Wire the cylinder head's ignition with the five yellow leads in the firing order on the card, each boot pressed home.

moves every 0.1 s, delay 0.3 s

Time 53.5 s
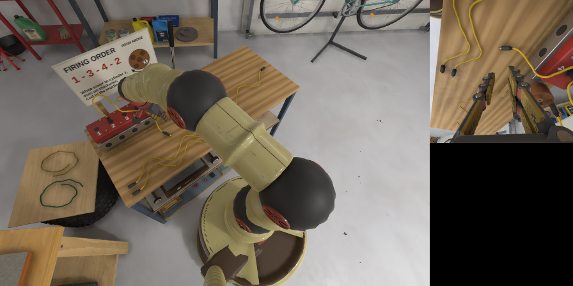C562 R440694389509597522414496550026e495570309

R515505501494526511500
R515505501494526510500
R515505502493526510500
R514505502493526510500
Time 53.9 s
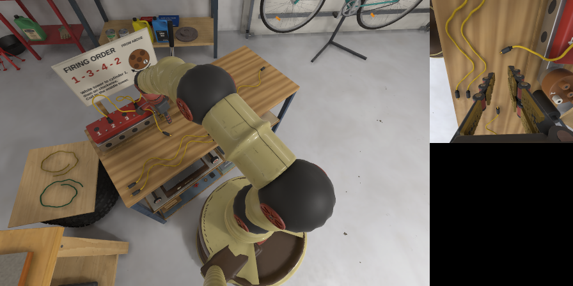C562 R445696389500599512437491577026e499569312

R514505502493526509500
R514505501494525508500
R513505501494523508500
R510503500495519506500
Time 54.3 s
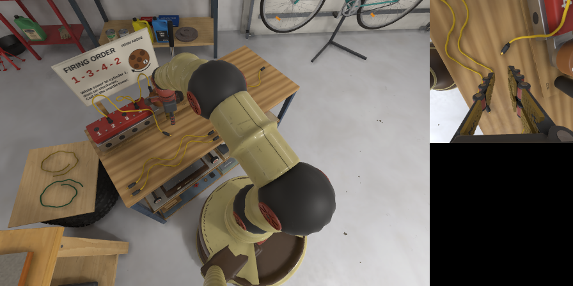C562 R451699390489599504473493596026e504570314

R507501500496513504500
R504500500498507502500
hold
hold
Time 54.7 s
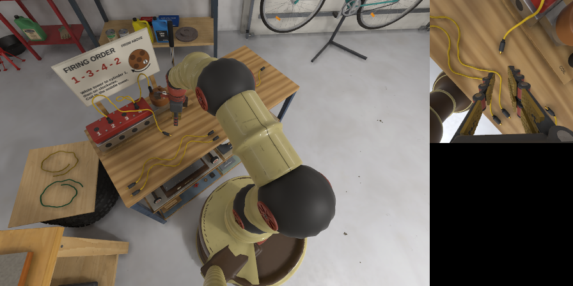C562 R455701390480598501503500600026e507570316

hold
R495505499501501501500
R489513500501503502500
R481525500500506502500
R474532501500508503500
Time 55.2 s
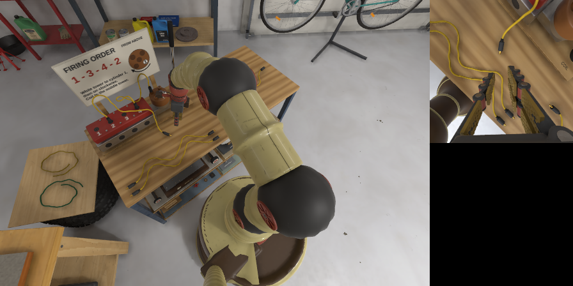C562 R455702391480598501504500600026e507570316

R471537499501509504500
R471537499501509505500
R476535499501508505500
R481531501501507504500
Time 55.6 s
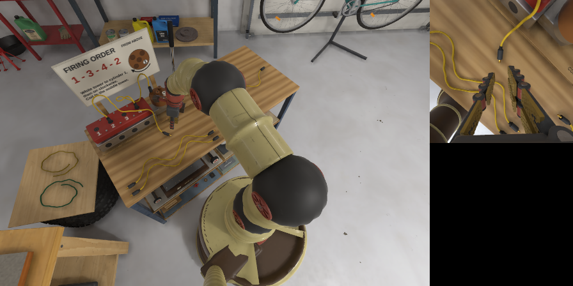C562 R445714391477597503514500599026e500578322

R487525501
R492518501501502501500
R496511500
R499506500501500501500
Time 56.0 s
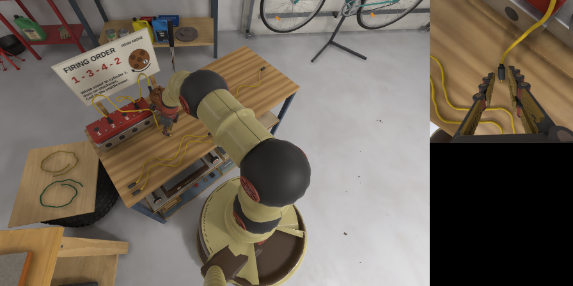C562 R435730391473596506525501597026e494588327

R501503499
hold
R500500500500500500474
hold
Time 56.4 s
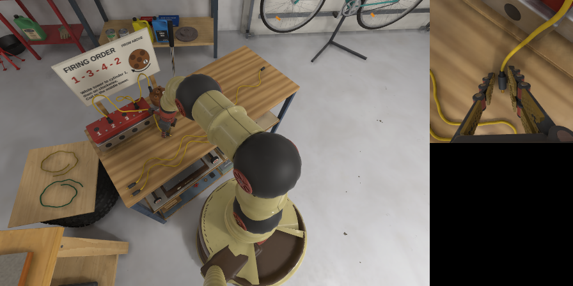C562 R434734392473596507525500597026e492590328

hold
hold
hold
hold
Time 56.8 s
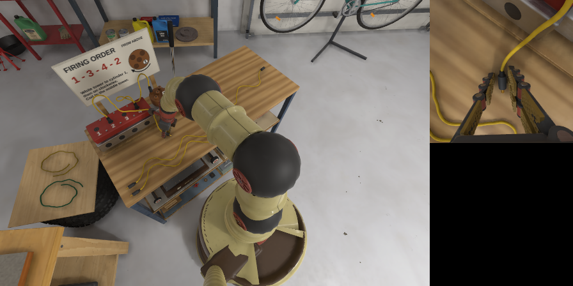C562 R433734392473596507525500597026e492590328

R501499499
hold
hold
hold
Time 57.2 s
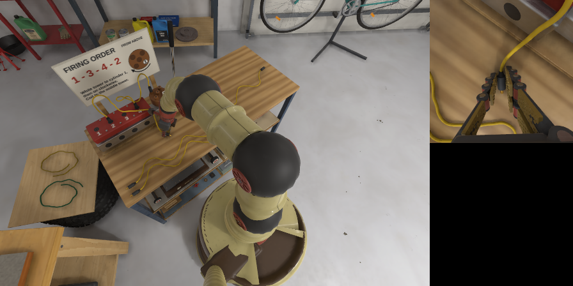C562 R433734392473596507525500597016e492590328

R501497499
R501493499
R501487500
R501483500
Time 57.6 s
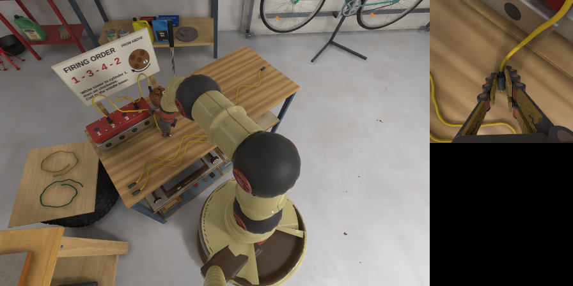C562 R433734392473596507525500597015e492590328

R501484499
R501487500
R501492499
R501495500
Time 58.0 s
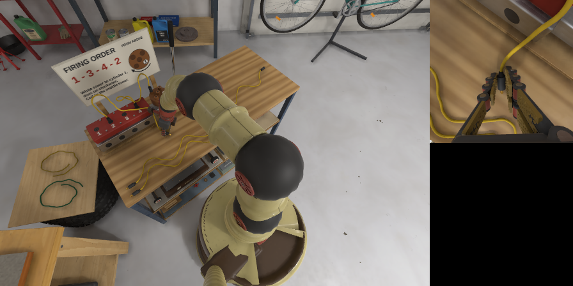C562 R433729392472596508525500597015e493586326

R501497500
hold
hold
R501491502500501502500
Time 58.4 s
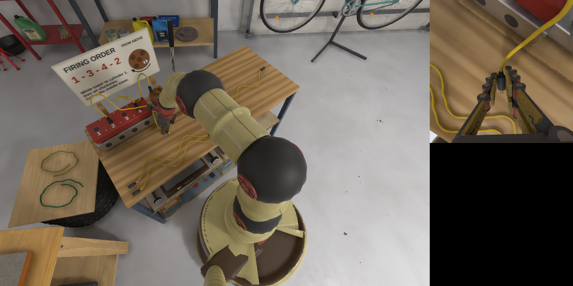C562 R433727392473596507525500597015e494585326

R502483505499502504500
R503472510496504511500
R504465514494506517500
R505459518495508522500
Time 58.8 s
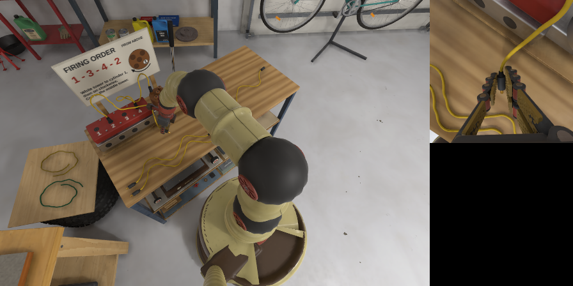C562 R434724393470595507527501596015e496584325

R505459520497508525500
R504460523501509525500e524504497
R504462525503510525500e519502500
R505465528506511524500e515502501
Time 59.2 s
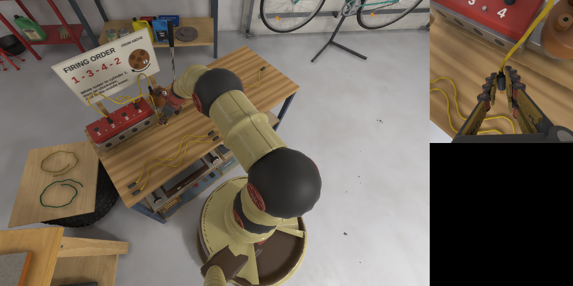C562 R434708400444583506534516593015e506583323

R506468530509511522500e512505502
R507472533512513520500e508507502
R506475536514514518500e503509505
R503480538516515516500e498514510
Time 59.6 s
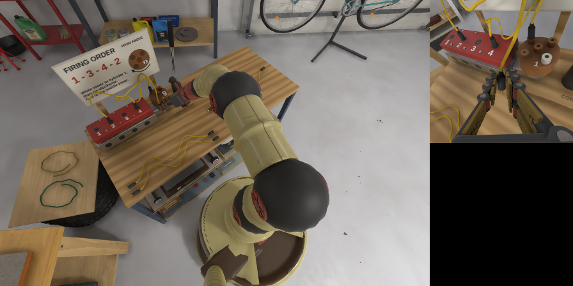C562 R436692414420555525543521588015e514583322

R497485540518516513500
R490493539519516510500e485527514
R484498536519516508500e477524522
R482504530515513504500e475521524
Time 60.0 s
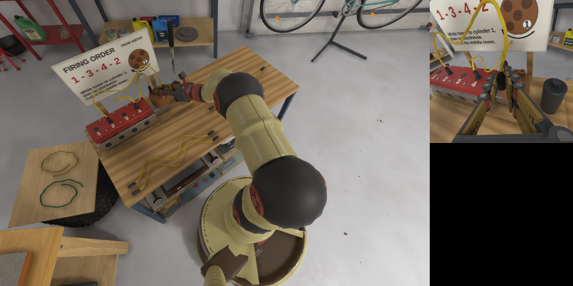C562 R436685429419531549555513582015e513588324

R483506523510509502500e477518520
R488503514505505501500e485512515
R492502506e490508510
R497500502
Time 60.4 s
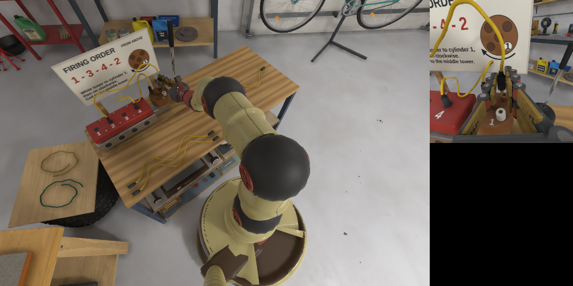C562 R430686442428513568568500573015e505596333

R499499500
hold
hold
hold
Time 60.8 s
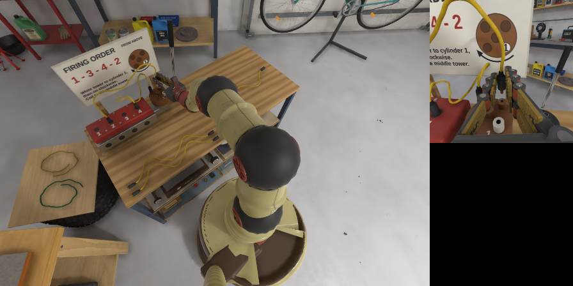C562 R427687445429512569570499572015e503598335

hold
R500498498
hold
hold
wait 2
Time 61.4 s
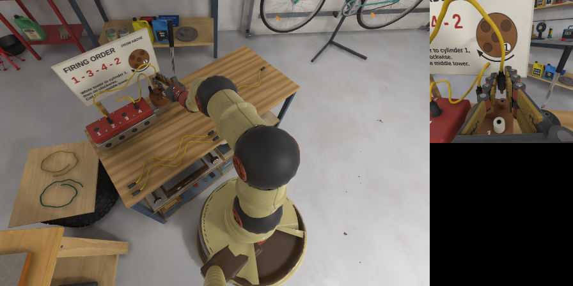C562 R427687444429512569569499572015e503598335

hold
R501502499
R500506500
R500509500
R501509500
R501509499
R501506499
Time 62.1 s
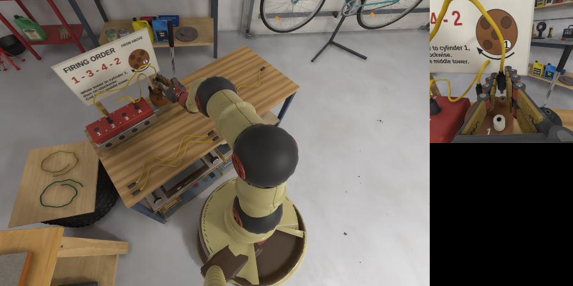C562 R427691445429512569569499572015e502600336

R501505499
R501504499
hold
R501502498
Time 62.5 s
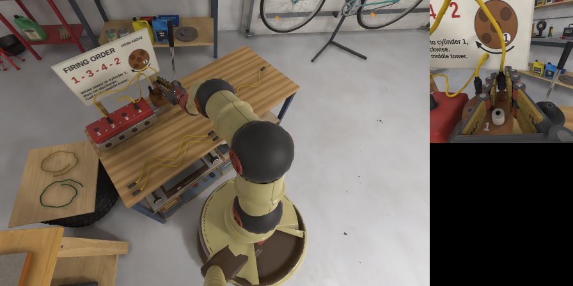C562 R427694445429512569569499572015e502603337

hold
hold
R501504498
R501508498
R501511498
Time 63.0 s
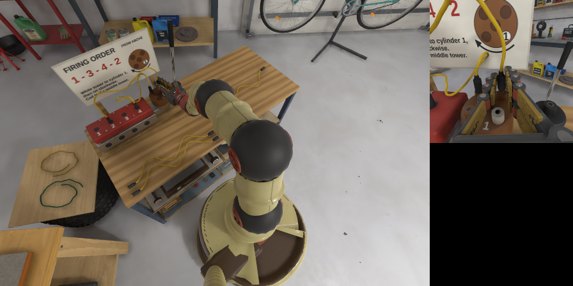C562 R427694445429511569570499572015e502604338

R501512498
R502514498
R502516497
R503513496
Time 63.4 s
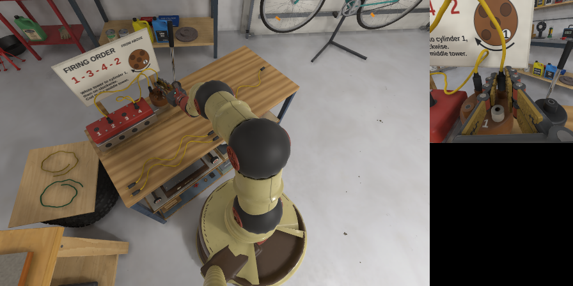C562 R426697446428510569569499572015e501606340

R504513495
R503508496
R502502497
R502499497
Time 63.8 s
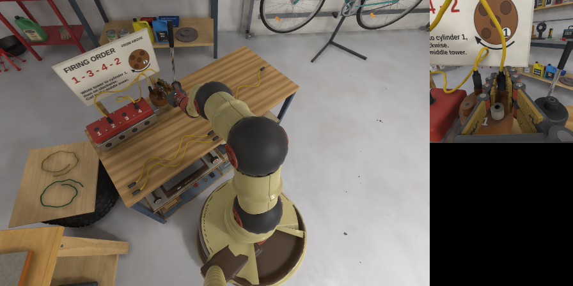C562 R426697446428509569569499572015e500607341

R502498497
R502497497
hold
hold
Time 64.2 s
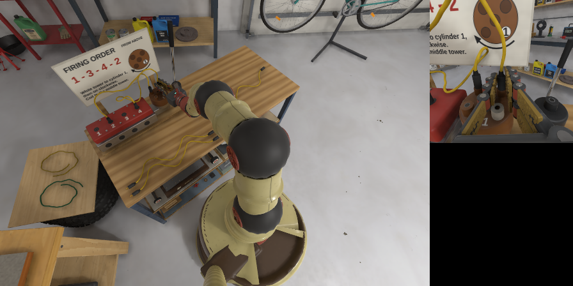C562 R427697445429512569570499572015e502605338

R502497497500500500511
hold
hold
hold
hold
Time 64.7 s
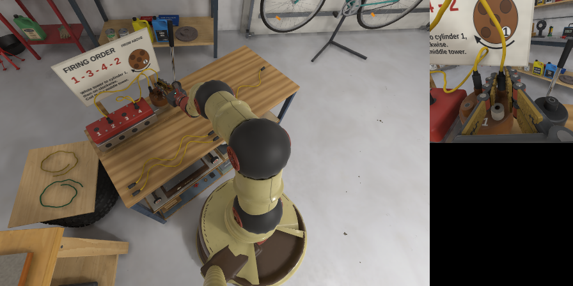C562 R427697445429511569570499572015e502605338

hold
hold
hold
R503497497
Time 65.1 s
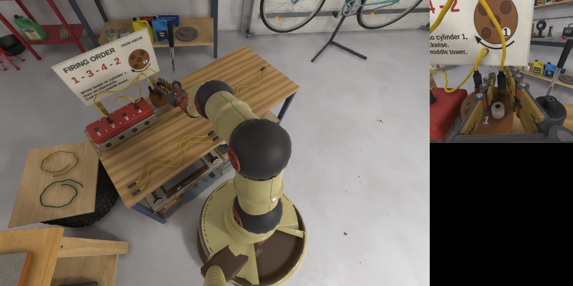C562 R427697445429512569570499572026e501605338

R509494491
R518490484499497498500
R528487475498490494500
R536482471498484489500
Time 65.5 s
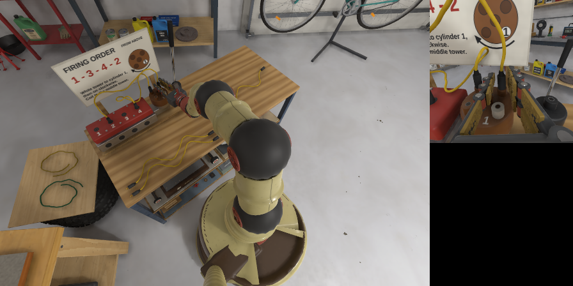C562 R428697444429512569570499572026e503603337

R540481470498481486500
R541481472499479483500
R540484473499479481500
R539487474500481479500
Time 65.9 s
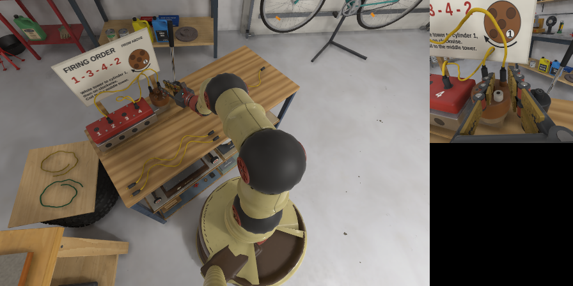C562 R442690432419524554554493584026e514589333

R539493474501483478500
R537500475501483477500e511477490
R535507477500484477500
R533512479500485476500
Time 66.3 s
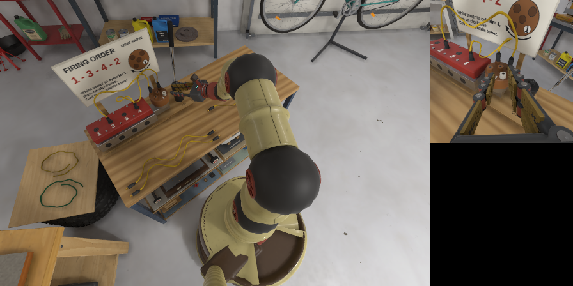C562 R459685420418548532526481595026e523574328

R530517481500485476500
R528520482500484476500
R527522482500485476500
R526521483500485476500
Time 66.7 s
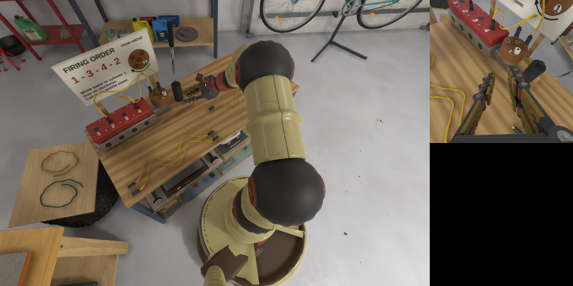C562 R471689412431570517500476597026e524566326

R525520483501484476500
R525520484501484477500
R525520484501484477500
R524519485502485478500
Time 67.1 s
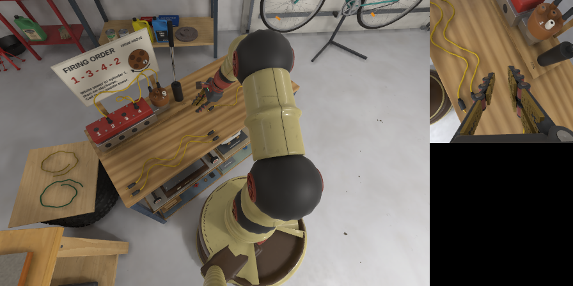C562 R484700404460591504467482593026e522563327

R522517486502485480500
R517513489501488484500
R512508492501491489500
R506504496501495493500
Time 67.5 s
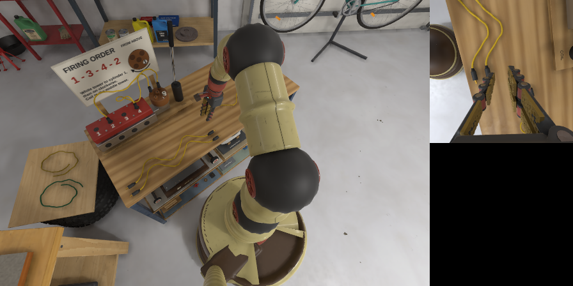C562 R493707398486599500446492584026e517562328

hold
R500499499
hold
hold
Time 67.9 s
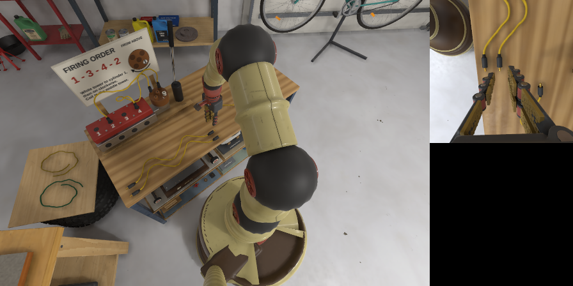C562 R498711396500600500437500577026e515563329

R499506497
R497515495
R494526492501501499500
R493534490
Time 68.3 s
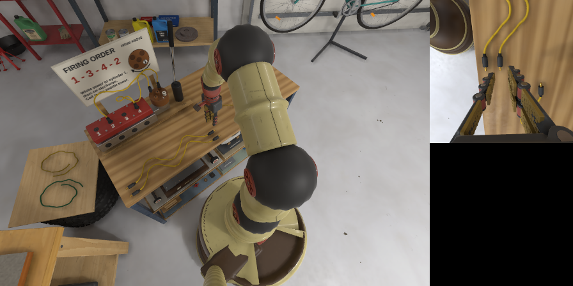C562 R497713395500600500437500577026e514563329

R494535490501501499500
R497530494501501499500
R499522497
R500517498501500500500
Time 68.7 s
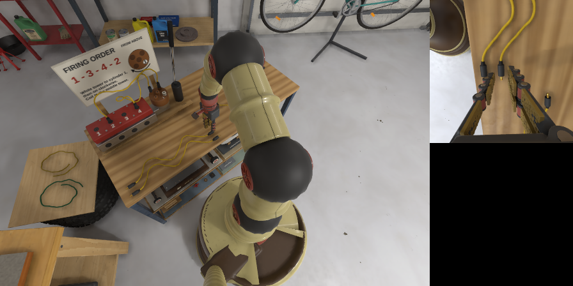C562 R495726392502600501438501578026e511571334

R500511499
R500506499
R501502499
hold
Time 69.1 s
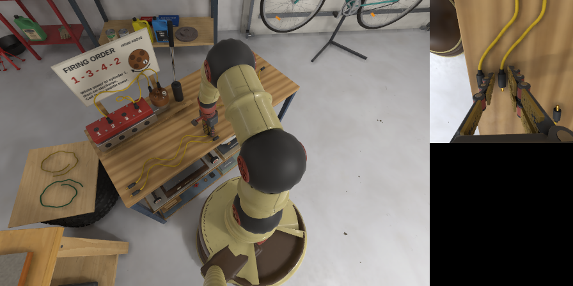C562 R495734392502600501438500578026e509576338

hold
R500499499500500500474
hold
hold
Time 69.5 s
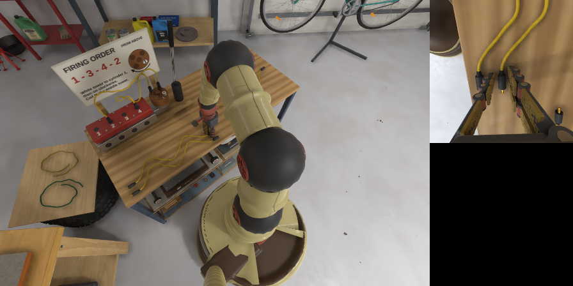C562 R495735392502600502438500578026e509577338

hold
hold
hold
hold
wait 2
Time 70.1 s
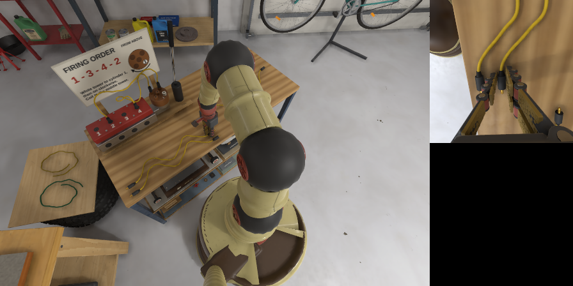C562 R495735392502600502438500578016e509577338

hold
hold
R500495499
R500490499
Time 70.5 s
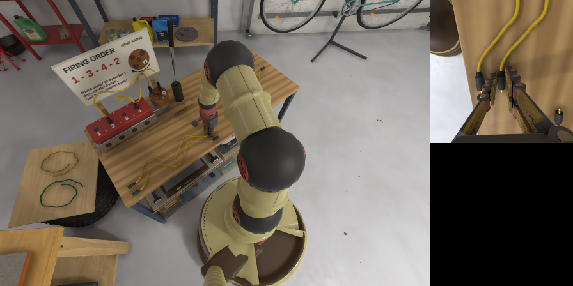C562 R495735392502600502438500578015e509577338

R500485499
R501484498
R500485499
R500488500
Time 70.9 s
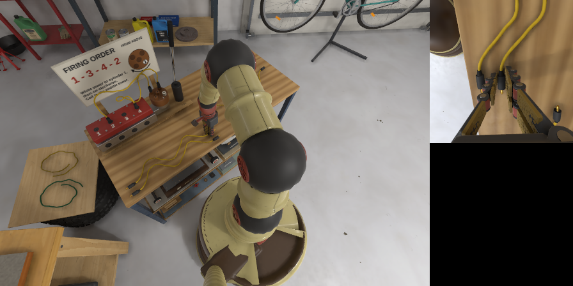C562 R495732392502600502438500578015e510574336

R500493500
hold
hold
hold
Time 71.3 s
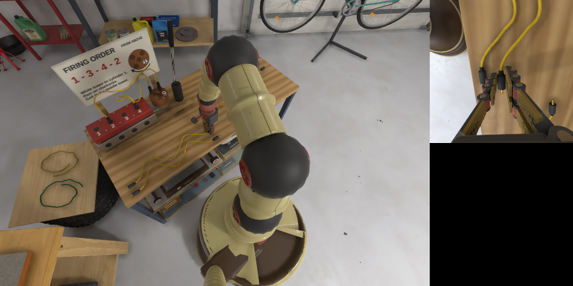C562 R495728392502600502438500578015e510572335

R497492501500501501500
R493484503500503502500
R489477505498509507500
R486473505496515513500
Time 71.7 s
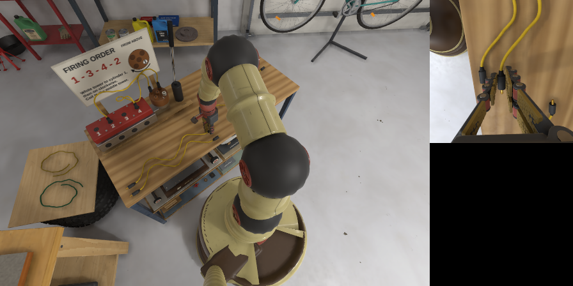C562 R494726393501600502439499579015e510571334

R483470508495518517500
R482469509494518519500
R480470510494517521500
R479471511495517523500
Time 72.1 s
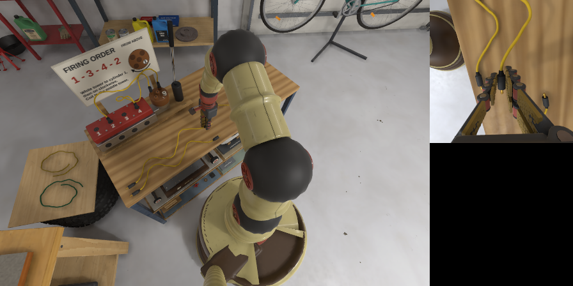C562 R488716395486599499455495589015e514566332

R478472512496516523500
R477474512496516523500
R476475512496515524500
R475476514497515525500
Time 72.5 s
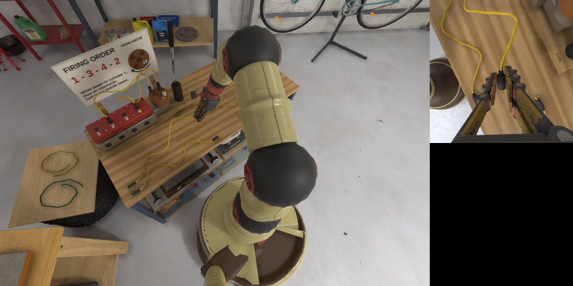C562 R479705400456590498481492598015e520565331

R473477514498514525500
R472478516499514525500
R470480516500515525500
R468482517501516524500
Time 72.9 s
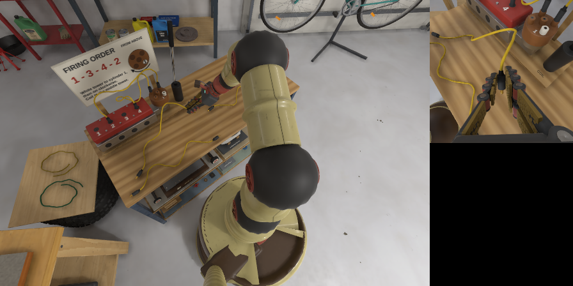C562 R466694407426567508507496600015e523569332

R467484518503516524500
R465485520505517523500
R464488523506518522500
R463491524508519520500
